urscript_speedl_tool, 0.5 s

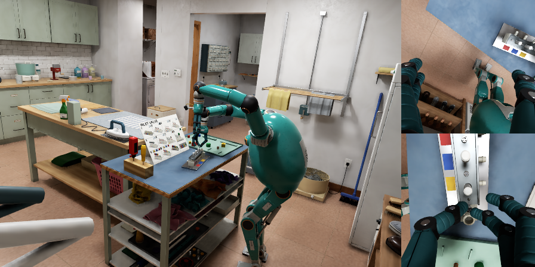R 43 658 1856, -6 100 -6, -94 -4 34, 13, tips 0 -9 145, 12 34 147, -12 10 147. L 10 441 1535, 0 100 1, 3 -1 100, 126, tips 0 75 145, 12 -74 147, -12 -74 147. Base. Camera 1597, 2 29 96, 100 -7 0

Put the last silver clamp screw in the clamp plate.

speedl(in_tool([-0.001, -0.001, 0.026, -0.01, 0.00, 0.00]), a=5) # right
rq_move(255) # right
set_thumb([0.000, 0.000, 0.000]) # right
set_index([0.000, 0.000, 0.000]) # right
set_middle([0.000, 0.000, 0.000]) # right
speedl(in_tool([0.000, 0.000, 0.000, 0.00, 0.00, 0.00]), a=5) # left
rq_move(0) # left
set_thumb([0.000, 0.000, 0.000]) # left
set_index([0.000, 0.000, 0.000]) # left
set_middle([0.000, 0.000, 0.000]) # left
set_base([0.000, 0.000, 0.000])
